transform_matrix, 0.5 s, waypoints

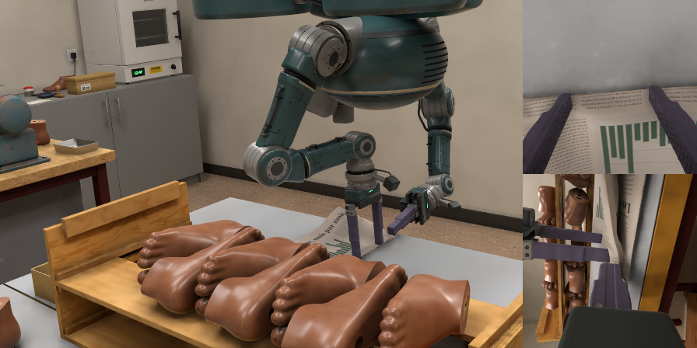R -16 -21 22, 0 98 -19, 0 -19 -98, 0. L -19 90 19, -7 -1 -100, 0 100 -1, 80. Camera -797 1253 585, 66 -70 -27, -74 -67 -7
right matrix: 1.000 0.000 0.002 -0.016 -0.002 -0.193 0.981 -0.021 0.001 -0.981 -0.193 0.022; gripper: 0.000
left matrix: -0.997 -0.001 -0.073 -0.019 -0.001 1.000 -0.006 0.090 0.073 -0.006 -0.997 0.019; gripper: 0.080

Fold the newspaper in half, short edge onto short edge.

right matrix: 1.000 0.002 0.003 0.044 -0.002 -0.207 0.978 -0.028 0.003 -0.978 -0.207 0.025
left matrix: -0.997 0.001 -0.073 -0.019 0.001 1.000 0.003 0.091 0.073 0.003 -0.997 0.014
